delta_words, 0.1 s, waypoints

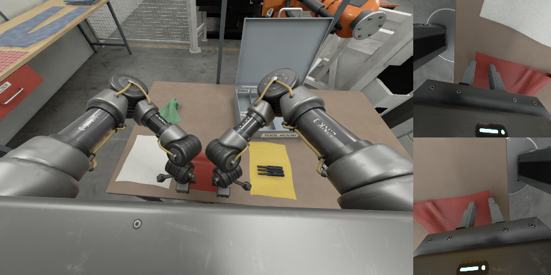R 64 653 145, -1 100 0, -9 0 -100, 30. L -85 653 159, 1 100 0, 8 0 100, 29. Base. Head 2 58. Camera 1493, 0 85 53, 100 0 0

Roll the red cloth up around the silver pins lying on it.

R down 8 near 1 tipaway 0 L down 8 near 1 tipaway 0 B500500501 E501500
